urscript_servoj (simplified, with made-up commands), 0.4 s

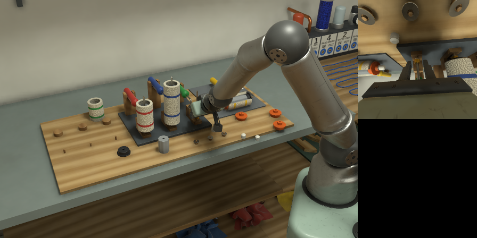R joints -37 29 -55 130 30 -6 8, 522 -177 60, 50 -50 -71, 70 71 0, 32. Torso joints 467. Base. Camera 144 995 825, 30 -79 -54, -94 -35 -1
servoj([-0.6474, 0.5027, -0.9555, 2.2741, 0.5295, -0.1110, 0.1312])
rq_move(182)
set_torso([0.467])
set_base([0.000, 0.000, 0.0000])

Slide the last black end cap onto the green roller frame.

servoj([-0.8026, 0.4897, -1.0971, 2.3059, 0.5596, -0.0674, 0.1179])
set_base([0.000, 0.000, -0.0002])
